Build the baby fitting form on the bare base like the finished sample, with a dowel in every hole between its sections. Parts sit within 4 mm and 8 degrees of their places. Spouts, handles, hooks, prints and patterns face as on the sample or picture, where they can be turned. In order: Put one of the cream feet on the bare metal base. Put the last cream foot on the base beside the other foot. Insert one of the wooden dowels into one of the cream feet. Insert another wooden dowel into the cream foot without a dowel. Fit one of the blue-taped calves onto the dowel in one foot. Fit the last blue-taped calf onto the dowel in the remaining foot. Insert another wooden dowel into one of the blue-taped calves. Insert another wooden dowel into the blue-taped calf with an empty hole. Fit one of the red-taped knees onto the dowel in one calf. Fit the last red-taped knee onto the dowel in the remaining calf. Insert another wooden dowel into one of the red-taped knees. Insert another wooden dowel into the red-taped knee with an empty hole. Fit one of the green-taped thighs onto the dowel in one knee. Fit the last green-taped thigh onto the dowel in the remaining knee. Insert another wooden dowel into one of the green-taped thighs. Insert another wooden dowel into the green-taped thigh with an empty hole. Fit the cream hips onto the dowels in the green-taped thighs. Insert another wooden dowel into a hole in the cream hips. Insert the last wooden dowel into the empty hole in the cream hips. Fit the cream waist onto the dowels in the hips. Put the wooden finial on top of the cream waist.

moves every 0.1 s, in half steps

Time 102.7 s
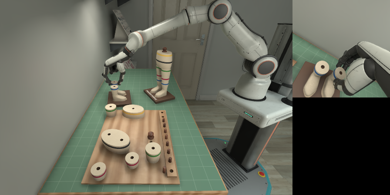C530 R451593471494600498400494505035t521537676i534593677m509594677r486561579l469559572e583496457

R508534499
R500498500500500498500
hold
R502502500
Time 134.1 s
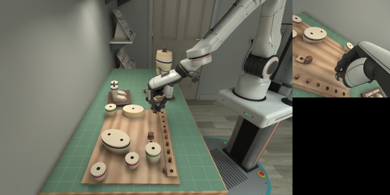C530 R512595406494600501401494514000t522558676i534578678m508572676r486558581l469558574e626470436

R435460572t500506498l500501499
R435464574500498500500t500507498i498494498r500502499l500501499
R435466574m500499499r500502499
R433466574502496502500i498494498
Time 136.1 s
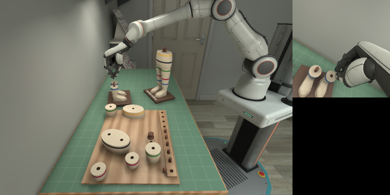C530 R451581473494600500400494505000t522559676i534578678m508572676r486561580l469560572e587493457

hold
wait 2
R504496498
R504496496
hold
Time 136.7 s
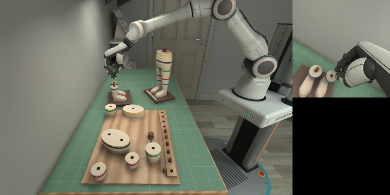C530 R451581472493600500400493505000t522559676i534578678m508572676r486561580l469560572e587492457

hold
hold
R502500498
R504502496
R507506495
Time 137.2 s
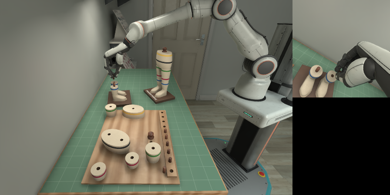C530 R452581472493600500400493505000t522559676i534578678m508572676r486561580l469560572e587492457

R507506493
R507506493
R505506492
R505506494
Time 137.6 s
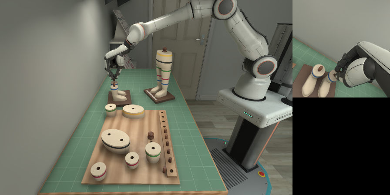C530 R452583470493600500400493505000t522559676i534578678m508572676r486561580l469560572e588492456

R504508496
R504510498
R502510498
R502510500
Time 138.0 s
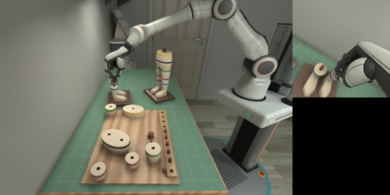C530 R452586470493600500400493505000t522559676i534578678m508572676r486561580l469560572e587492456

R504508500t500504499i499495498m501500500
R504508500
R502498500t500505498i498494498m500499500
Rt500506498
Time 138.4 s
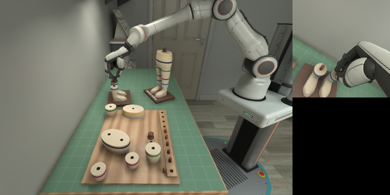C530 R452586470493600500400493505000t522559676i534578678m509572676r486561580l469560572e587492456

hold
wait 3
Rt500505498i499495498
Rt500499499i499500499m501505500r500499502l501498503
Rt500490500i500509500m501514501r500497509l502496506
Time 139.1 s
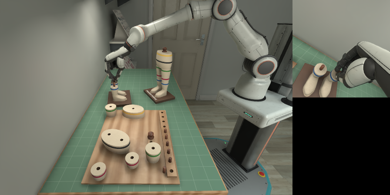C530 R452586470493600500400493505000t522558675i534579678m509573676r486560581l469558574e587492456

Rt500485501i501510500m501518502r500497512l501498508
R502494500i500510500m500517503r500498509l500499505
R502492500i499505499m500513502r500499506l500499503
R502486498i498504499m500507501l500500502
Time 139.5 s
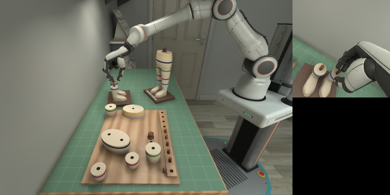C530 R452585470494600500400494505027t522544676i534591678m509593678r486557593l469556581e587492456

R504480498i499500500m500500499l501500502
R502468498m500497499l501500503
R502462500i500498500
R502466500m500498500
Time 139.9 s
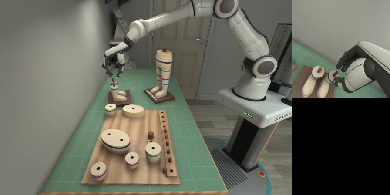C530 R452579470493600500400493505026t522543676i533590678m509591677r486557594l470556584e589491456

R504476500
R502486498
hold
hold
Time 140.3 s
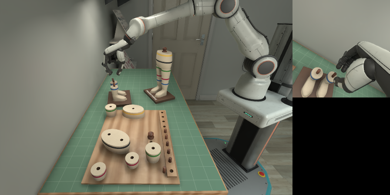C530 R452577470493600500400493505026t522543676i533590678m509590678r486557594l470556584e589490456

R504498500
hold
hold
R502498500
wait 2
R507496485500498500500t499496500i500504500m500504500
R513496465500496500500t499490500i500509500m500509500
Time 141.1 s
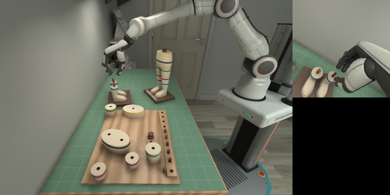C530 R453577469494600500400494504027t522542676i533591678m509591678r486557594l470556584e590490456

R519496441500492500500t500485500i500514500m500514500
R525500422500488500500t500485500i500515500m500515500
R529504406500484500500m500510500
R531508400500482500500
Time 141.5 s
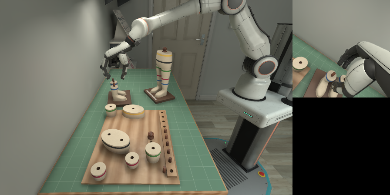C530 R457577453493600500400493496061t521526676i533608678m509608678r486557594l470556584e594486450

R531510400500478498500
R531510400500472498500
R531510400498470498500
R531512400498468498500
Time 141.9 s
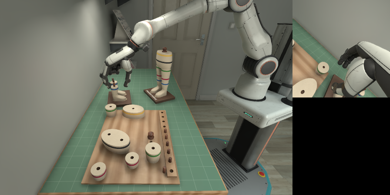C530 R464580431494600500403494476063t521524676i533609678m509609678r486557594l470556584e596484445

R531516400498466498500
R531516400498466500500
R529516400498468500500
R529516402498468498500
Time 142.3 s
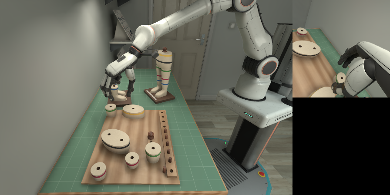C530 R470583408495600499412495453063t521524676i533609678m509609678r486557594l470556584e596484440

R529518402498468498500
R529518400498466498500
R531518400498466498500
R529518400498468500500
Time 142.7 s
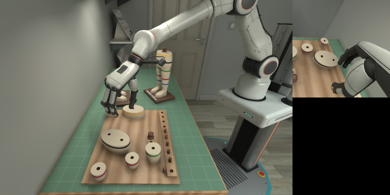C530 R476588386497600498427496432063t521524676i533609678m509609678r486557594l470556584e593487434

R529520402498470500500
R529522400496472500500
R529526402498476500500
R529526404498480500500
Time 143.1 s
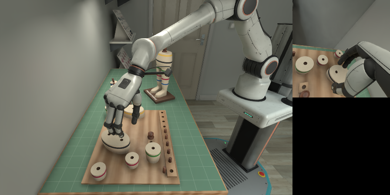C530 R482593364497600498443497418063t521524676i533609678m509609678r486557594l470556584e590492426

R526526410498486500500
R523526420498490500500
R517522443498492500500
R513518465
